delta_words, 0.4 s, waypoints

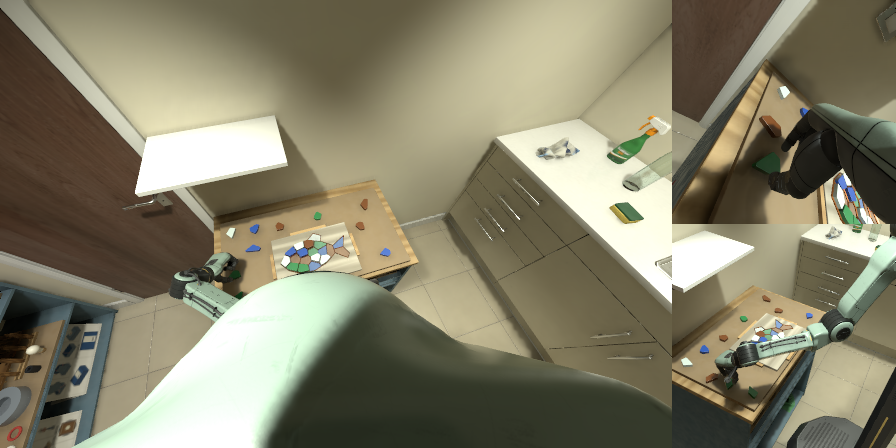R -449 921 329, 21 98 1, -5 0 100, 24, tips 19 26 149, 19 86 150, 8 53 89, -13 48 79. Base. Camera 986, 0 85 53, 100 0 0

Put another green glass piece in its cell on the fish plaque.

R left 3 down 23 tipaway 0 open 6t500496500i500504500m500500500r500500499 B500500500
